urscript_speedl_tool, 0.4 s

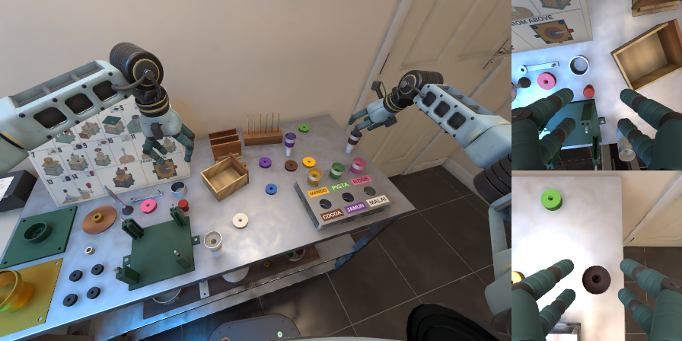R 372 448 583, -15 89 44, 95 1 31, 47, tips 19 -31 131, 19 32 131, -19 32 131, -19 -32 131. L -212 382 375, 0 100 0, 99 0 14, 48, tips 19 32 131, 19 -32 131, -19 -32 131, -19 32 131. Base. Head -8 50. Camera 1420, 0 77 64, 100 0 0

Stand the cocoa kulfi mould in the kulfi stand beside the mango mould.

speedl(in_tool([-0.022, -0.001, 0.040, -0.01, 0.01, -0.01]), a=5) # right
rq_move(147) # right
set_thumb([0.000, 0.000, 0.000]) # right
set_index([0.000, 0.000, 0.000]) # right
set_middle([0.000, 0.000, 0.000]) # right
set_ring([0.000, 0.000, 0.000]) # right
speedl(in_tool([0.000, 0.000, 0.000, 0.00, 0.00, 0.00]), a=5) # left
rq_move(145) # left
set_thumb([0.000, 0.000, 0.000]) # left
set_index([0.000, 0.000, 0.000]) # left
set_middle([0.000, 0.000, 0.000]) # left
set_ring([0.000, 0.000, 0.000]) # left
set_base([0.000, 0.000, 0.000])
set_head([0.00, 0.00])
